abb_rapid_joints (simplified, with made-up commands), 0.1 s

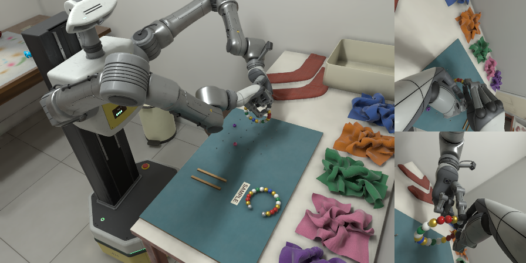R joints 119 34 -127 107 -18 -39 130, 650 131 119, 60 25 -76, 37 76 54, 1, tips 18 38 122, 19 62 124, 7 47 72, -11 44 63. L joints 92 82 -94 125 117 -17 115, 604 138 138, 1 -100 -7, -58 -6 81, 1, tips 17 -38 134, 17 -63 135, 7 -49 68, -11 -47 60. Torso joints 513. Camera 888 -717 786, -41 64 -65, 89 45 -11
T_ROB_R: MoveAbsJ [118.7,34.4,-127.2,107.5,-18.3,-39.1,129.9], v10, fine, tool0;
T_ROB_R: g_MoveTo 0.8;
T_ROB_R: Set_thumb [17.6,37.8,122.0];
T_ROB_R: Set_index [18.8,62.3,123.8];
T_ROB_R: Set_middle [7.3,47.3,72.0];
T_ROB_R: Set_ring [-10.6,44.3,63.3];
T_ROB_L: MoveAbsJ [91.9,82.4,-93.8,125.3,116.8,-17.0,114.8], v10, fine, tool0;
T_ROB_L: g_MoveTo 1.4;
T_ROB_L: Set_thumb [16.6,-38.4,133.9];
T_ROB_L: Set_index [17.3,-62.8,135.3];
T_ROB_L: Set_middle [7.1,-49.1,67.5];
T_ROB_L: Set_ring [-11.1,-46.9,60.4];
Set_torso [512.8];

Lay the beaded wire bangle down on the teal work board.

T_ROB_R: MoveAbsJ [118.3,34.6,-127.0,107.5,-18.7,-39.4,130.0], v20, fine, tool0;
T_ROB_R: g_MoveTo 0.0;
T_ROB_R: Set_thumb [17.4,44.5,119.1];
T_ROB_R: Set_index [19.8,55.3,119.8];
T_ROB_R: Set_middle [7.3,47.3,69.8];
T_ROB_R: Set_ring [-10.5,44.8,61.1];
T_ROB_L: MoveAbsJ [91.9,82.4,-93.8,125.3,116.7,-16.9,114.8], v10, fine, tool0;
T_ROB_L: g_MoveTo 0.0;
T_ROB_L: Set_thumb [23.6,-53.8,128.8];
T_ROB_L: Set_index [19.9,-46.3,128.4];
T_ROB_L: Set_middle [7.0,-49.2,67.5];
T_ROB_L: Set_ring [-11.1,-47.0,60.4];
